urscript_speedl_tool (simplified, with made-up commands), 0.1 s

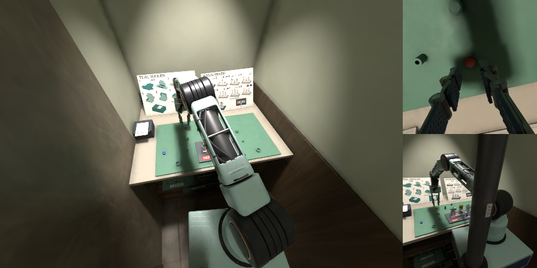R -110 636 661, 0 100 0, -98 0 -19, 31. Base. Camera 712, 0 75 66, 100 0 0

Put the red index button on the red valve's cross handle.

speedl(in_tool([0.000, 0.001, 0.062, 0.00, 0.00, 0.00]), a=5)
rq_move(198)
set_base([0.000, 0.000, 0.00])
